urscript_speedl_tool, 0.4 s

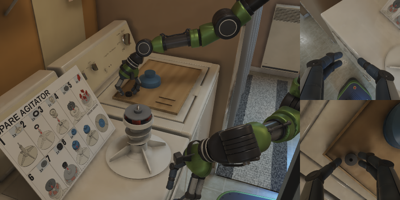R -91 741 1174, -6 99 13, 90 0 43, 39, tips 0 -29 146, 12 27 147, -12 27 146. L 76 639 516, -46 87 -20, -39 0 92, 36, tips 0 27 146, 12 -26 147, -12 -26 147. Base. Camera 776, 1 56 83, 100 -1 0

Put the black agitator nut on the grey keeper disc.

speedl(in_tool([-0.001, 0.001, 0.007, 0.00, 0.00, 0.00]), a=5) # right
rq_move(177) # right
set_thumb([0.000, 0.000, 0.000]) # right
set_index([0.000, 0.000, 0.000]) # right
set_middle([0.000, 0.000, 0.000]) # right
speedl(in_tool([0.000, 0.000, 0.000, 0.00, 0.00, 0.00]), a=5) # left
rq_move(182) # left
set_thumb([0.000, 0.000, 0.000]) # left
set_index([0.000, 0.000, 0.000]) # left
set_middle([0.000, 0.000, 0.000]) # left
set_base([0.000, 0.000, 0.000])
